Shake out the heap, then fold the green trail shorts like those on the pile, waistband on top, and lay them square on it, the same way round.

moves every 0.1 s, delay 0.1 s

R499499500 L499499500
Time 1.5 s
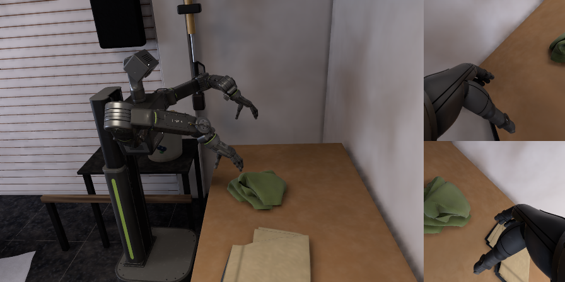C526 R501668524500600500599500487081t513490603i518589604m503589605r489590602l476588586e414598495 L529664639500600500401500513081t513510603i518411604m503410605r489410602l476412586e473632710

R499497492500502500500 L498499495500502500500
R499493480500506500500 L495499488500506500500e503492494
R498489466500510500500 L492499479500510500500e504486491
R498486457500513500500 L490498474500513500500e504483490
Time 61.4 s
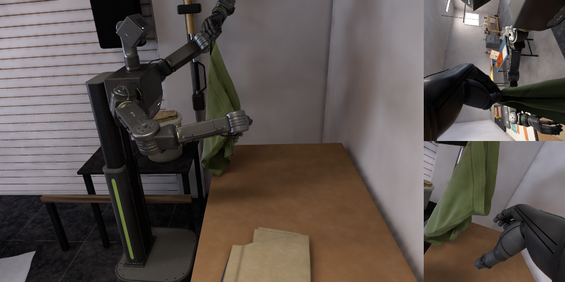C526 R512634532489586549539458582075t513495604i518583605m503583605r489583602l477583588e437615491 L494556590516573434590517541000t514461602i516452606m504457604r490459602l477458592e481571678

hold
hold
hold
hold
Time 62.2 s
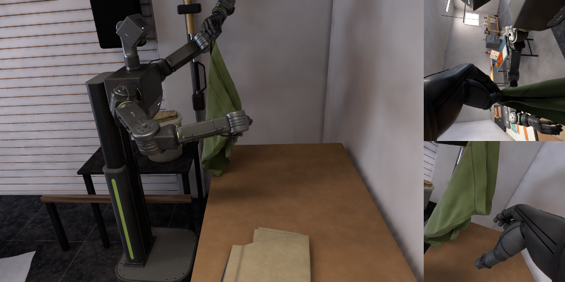C526 R512634532489586549539458582075t513495604i518583605m503583605r489583602l477583588e437615491 L494556590516573434590517541000t514461602i516452606m504457604r490459602l477458592e481571678

hold
hold
hold
hold
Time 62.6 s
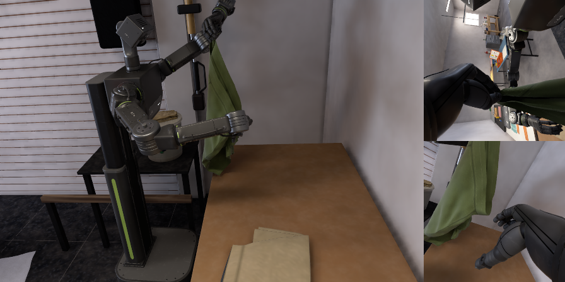C526 R512634532489586549539458582075t513495604i518583605m503583605r489583602l477583588e437615491 L494556590516573434590517541000t514461602i516452606m504457604r490459602l477458592e481571678

hold
hold
hold
hold
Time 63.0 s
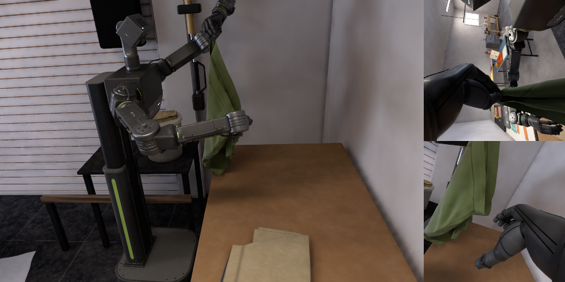C526 R512634532489586549539458582075t513495604i518583605m503583605r489583602l477583588e437615491 L494556590516573434590517541000t514461602i516452606m504457604r490459602l477458592e481571678

hold
hold
hold
hold
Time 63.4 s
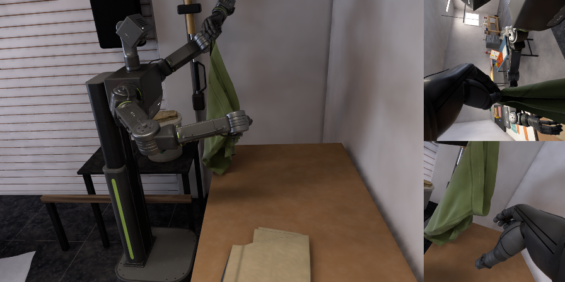C526 R512634532489586549539458582075t513495604i518583605m503583605r489583602l477583588e437615491 L494556590516573434590517541000t514461602i516452606m504457604r490459602l477458592e481571678

hold
hold
hold
hold
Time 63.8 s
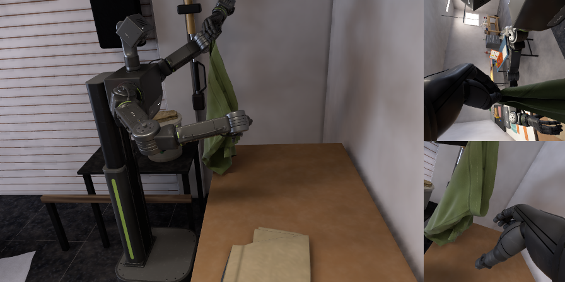C526 R512634532489586549539458582075t513495604i518583605m503583605r489583602l477583588e437615491 L494556590516573434590517541000t514461602i516452606m504457604r490459602l477458592e481571678

hold
hold
hold
hold
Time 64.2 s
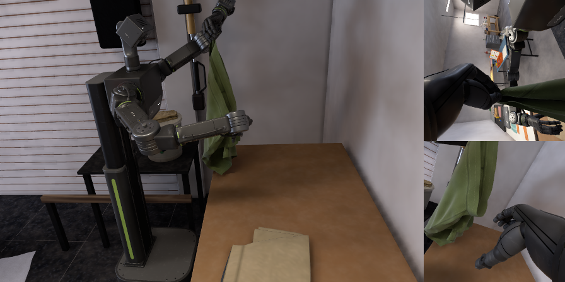C526 R512634532489586549539458582075t513495604i518583605m503583605r489583602l477583588e437615491 L494556590516573434590517541000t514461602i516452606m504457604r490459602l477458592e481571678

hold
hold
hold
hold
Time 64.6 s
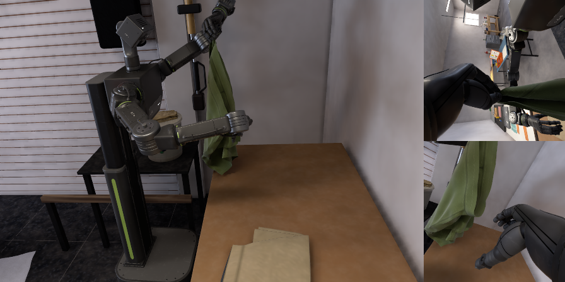C526 R512634532489586549539458582075t513495604i518583605m503583605r489583602l477583588e437615491 L494556590516573434590517541000t514461602i516452606m504457604r490459602l477458592e481571678

hold
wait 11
R500496502501502504500i500501500m500501500r500501500l500501500
R501492503502503507500t500499500i500502500m500502500r500502500l500501499e506493502
R502490504502505511500i500501500e508488502
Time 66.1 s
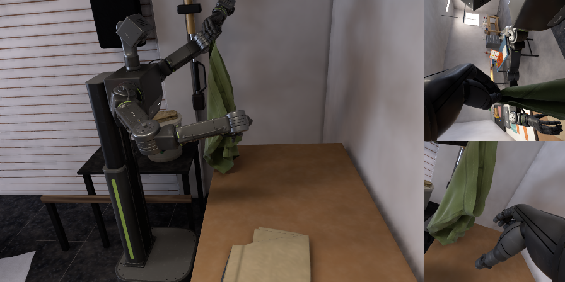C526 R512634532489586549539458582075t513495604i518583605m503583605r489584602l477583588e437615491 L494556590516573434590517541000t514461602i516452606m504457604r490459602l477458592e481571678

R503489506503505512500t500498500i500501500l500503499e509488503
R503489507503506514500t500499500m500501500r500501500e510491504
R503490508504506515500t500499500i500502500m500502500r500502500e509494505
R503491509503507516500e509493504
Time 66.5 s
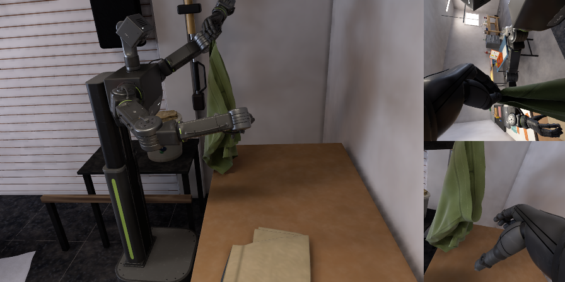C526 R513631533480582553550462578079t512493604i518585605m503585605r489585602l477584588e439612491 L494556590516573434590517541000t514461602i516452606m504457604r490459602l477458592e481571678

R503492511504507516500t500498500i500501500m500502500r500502500l500502499
R503494512504507517500
R502495513504507517500t500498499i500501499m500502500r500502500
R502497514504508518500
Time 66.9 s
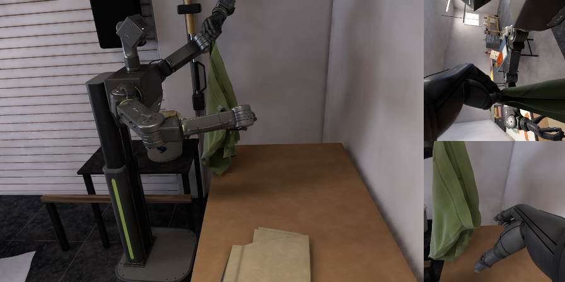C526 R514628537468575558562471573081t512492604i518587605m503587605r489588602l477587586e441610493 L494556591516573434590517541000t514461602i516452606m504457604r490459602l477458592e481571678

R502498515504508518500i500502499m500502500l500501500
R503499516504508518500t500499500r500501500
R503500516504507517500m500501500r500500499
R501501517504507515500t500499500r500501500
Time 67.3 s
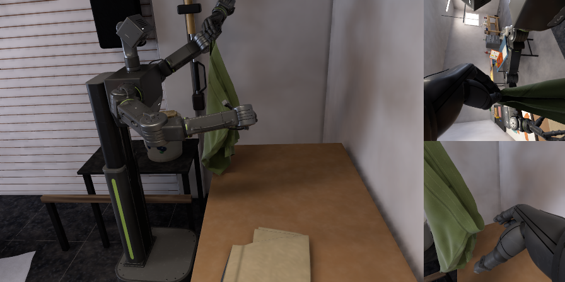C526 R515627541458565564574483565081t512490603i518585606m503589605r489589602l477586587e443610494 L494556590516573434590517541000t514461602i516452606m504457604r490459602l477458592e481571678

R498502518504506512500
R493504521503505509500
R488507522503504507500
R485510523503504507500
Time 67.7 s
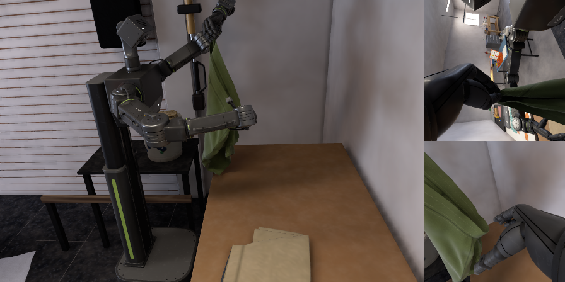C526 R515628547453555569580493559081t512489603i518585606m503589605r489591602l477586587e443611494 L494556591516573434590517541000t514461602i516452606m504457604r490459602l477458592e481571678

R484511523503504506500
R484511522502504506500e490503495
R485510521502503505500e492501496
R489506514
